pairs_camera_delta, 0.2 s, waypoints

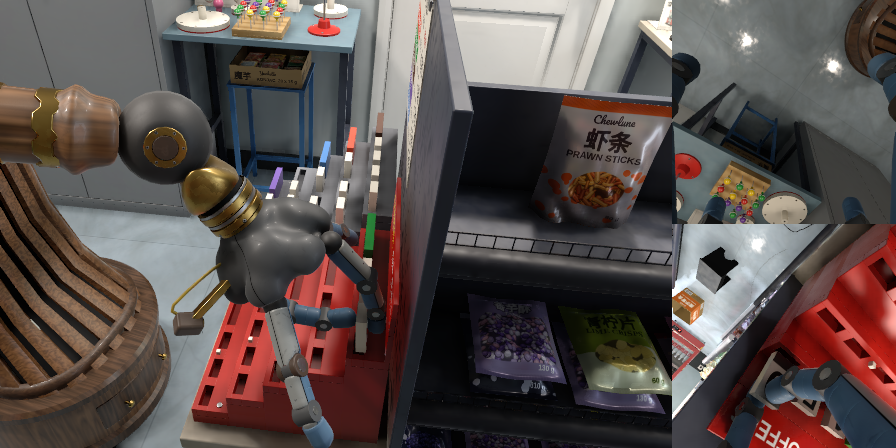R 11 115 596, 58 68 46, 11 -62 78, 195, tips 0 -142 158, -10 1 161, 0 140 160, -31 0 185. L -202 -710 1302, -4 78 62, -29 59 -75, 195, tips 0 110 179, 110 0 179, 0 -110 179, -110 0 179. Camera 665, 4 -78 -62

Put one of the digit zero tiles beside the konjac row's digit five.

R: position x=+0 y=+0 z=+1 thumb thumb_x=+0 thumb_y=+0 thumb_z=+0 index index_x=-2 index_y=+0 index_z=-2 middle middle_x=+0 middle_y=+0 middle_z=+0 ring ring_x=+5 ring_y=-1 ring_z=-1 | L: position x=+0 y=+0 z=+0 rotation rx=+0.0 ry=+0.0 rz=+0.0
